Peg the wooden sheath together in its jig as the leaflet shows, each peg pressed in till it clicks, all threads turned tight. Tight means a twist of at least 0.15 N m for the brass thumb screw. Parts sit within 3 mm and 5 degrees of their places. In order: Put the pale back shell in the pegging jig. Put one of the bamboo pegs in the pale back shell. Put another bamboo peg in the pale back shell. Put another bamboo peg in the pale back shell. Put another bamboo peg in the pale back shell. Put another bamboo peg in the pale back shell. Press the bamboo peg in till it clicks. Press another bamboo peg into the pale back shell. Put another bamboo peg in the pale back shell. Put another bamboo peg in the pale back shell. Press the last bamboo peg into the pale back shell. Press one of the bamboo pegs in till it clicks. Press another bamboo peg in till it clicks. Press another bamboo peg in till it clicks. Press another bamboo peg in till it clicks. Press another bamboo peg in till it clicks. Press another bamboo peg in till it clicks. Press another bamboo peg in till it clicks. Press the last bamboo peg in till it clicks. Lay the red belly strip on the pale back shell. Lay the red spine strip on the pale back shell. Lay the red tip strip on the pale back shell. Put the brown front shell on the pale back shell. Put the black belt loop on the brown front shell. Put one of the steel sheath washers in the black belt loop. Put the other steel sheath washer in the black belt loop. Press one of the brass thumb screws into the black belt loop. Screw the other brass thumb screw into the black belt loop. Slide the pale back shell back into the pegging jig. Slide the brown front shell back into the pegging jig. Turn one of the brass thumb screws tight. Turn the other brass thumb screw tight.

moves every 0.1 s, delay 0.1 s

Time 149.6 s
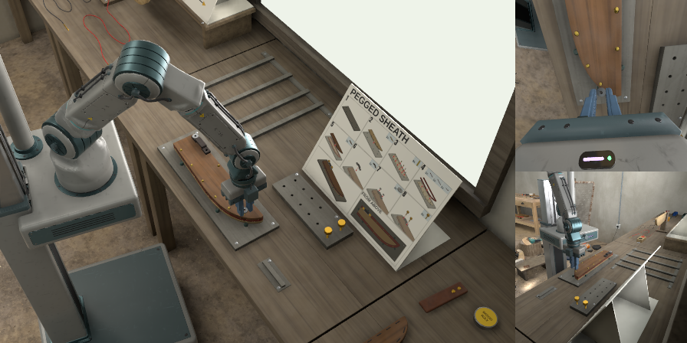C549 R481835507500600500583500555017e434702494

R476500550
R476500550
R476500549
R475500550500499500500
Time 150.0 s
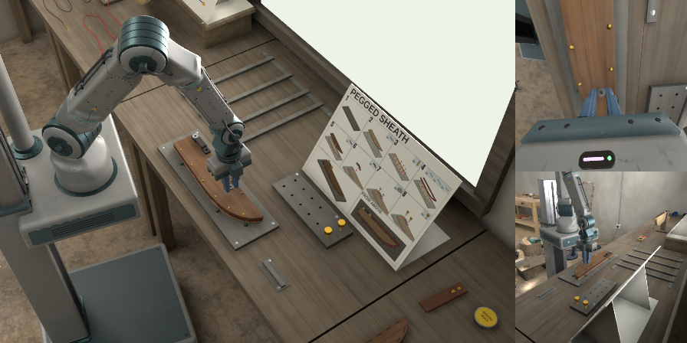C549 R471835527500600500583500555017e434698508

R476500550
R476500549
R477500548
R478500546
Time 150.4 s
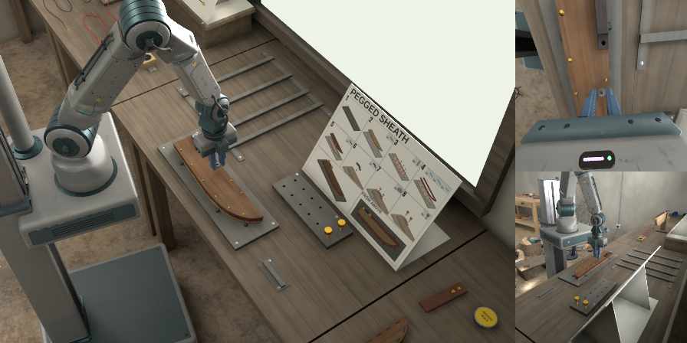C549 R460835548500600499583500556017e432696523

R482502536
R488504524
R494503511
hold
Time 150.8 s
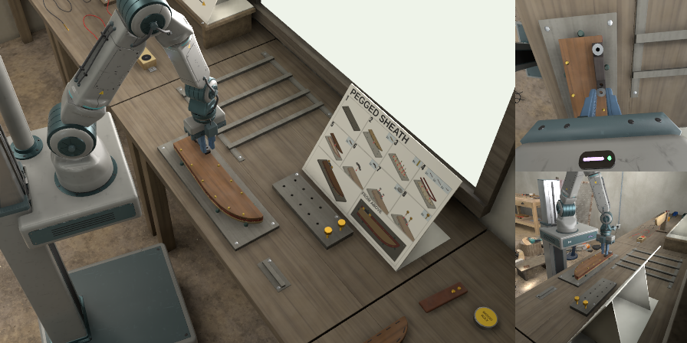C549 R453835563500600499583500556017e431696535

hold
hold
R500503501
R500505501
